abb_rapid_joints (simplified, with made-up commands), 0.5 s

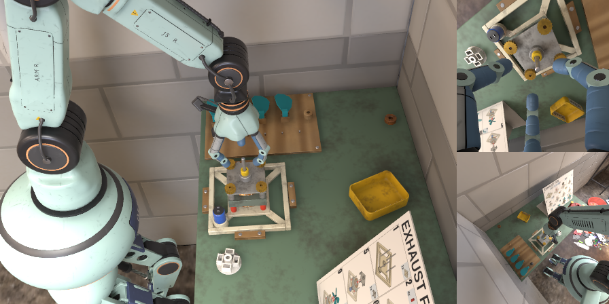R joints 12 3 127 2 42 -29, 335 -75 173, 1 0 -100, 96 26 0, 57, tips 0 -37 146, 31 18 147, -32 18 147. Torso joints 275. Base. Camera 215 -779 1035, 8 64 -77, 96 -25 -10
MoveAbsJ [12.3,2.8,127.0,2.2,42.2,-29.2], v10, fine, tool0;
g_MoveTo 57.2;
Set_thumb [0.0,-36.9,146.5];
Set_index [31.3,18.4,147.1];
Set_middle [-31.9,17.9,147.0];
Set_torso [274.7];
Set_base [0.0,0.0,0.0];

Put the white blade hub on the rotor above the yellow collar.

MoveAbsJ [28.5,4.3,131.9,6.2,36.6,-50.5], v300, fine, tool0;
g_MoveTo 57.8;
Set_thumb [0.0,-36.8,146.7];
Set_index [31.6,18.7,147.0];
Set_middle [-32.4,18.0,146.9];
Set_base [0.0,0.1,0.0];
